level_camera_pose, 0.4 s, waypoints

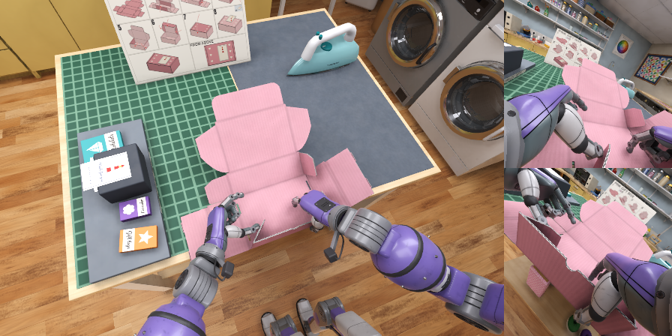R 188 703 198, -1 100 2, -56 -2 83, 42, tips 15 8 124, 14 87 125, 6 44 68, -10 41 60. L 29 662 195, 75 49 44, 45 10 -89, 50, tips 15 -4 125, 15 -93 125, 6 -44 74, -10 -41 66. Base. Camera 719, 6 90 44, 100 -6 0
R547676299499600502444498583042t500500500i500500500m500500500r500500500 L507665299575549544545510411050t500500500i500500500m500500500r500500500 B500500500

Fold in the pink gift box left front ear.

R547677299500600500444500583042t500499500i501497500m500500502r500500501 L513666296572547551553510416052t501504500
